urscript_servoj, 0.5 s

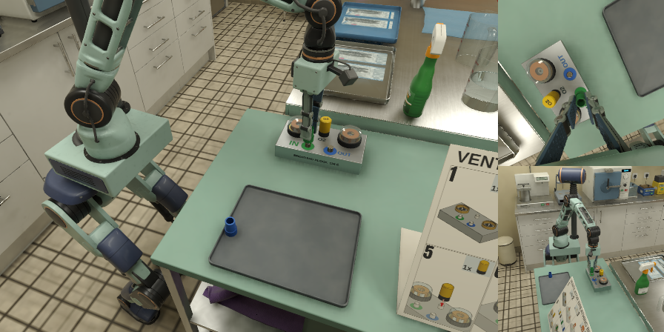R joints -28 26 -12 85 5 70 24, 525 176 958, 1 -1 -100, -14 -99 0, 20. Torso joints 241. Base. Camera 691 -461 1452, -34 64 -69, 90 44 -3
servoj([-0.4914, 0.4454, -0.2014, 1.4843, 0.0846, 1.2158, 0.4179])
rq_move(217)
set_torso([0.241])
set_base([0.000, 0.000, 0.0000])

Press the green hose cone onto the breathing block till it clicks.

servoj([-0.4899, 0.4580, -0.1988, 1.5051, 0.0870, 1.1833, 0.4164])
rq_move(255)
set_base([0.000, 0.000, 0.0001])
